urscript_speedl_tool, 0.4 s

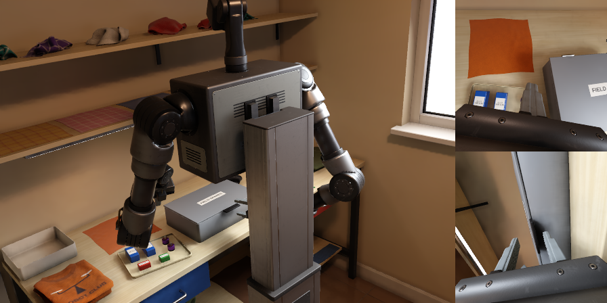R -12 860 1567, -72 14 68, 10 99 -9, 46. L -331 791 1521, -22 85 48, 91 0 41, 0. Base. Camera 1746, -3 36 93, 100 7 0

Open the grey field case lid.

speedl(in_tool([0.000, 0.000, 0.000, 0.00, 0.00, 0.00]), a=5) # right
rq_move(147) # right
speedl(in_tool([0.063, 0.079, 0.045, -0.02, -0.13, 0.04]), a=5) # left
rq_move(255) # left
set_base([0.000, 0.000, 0.000])
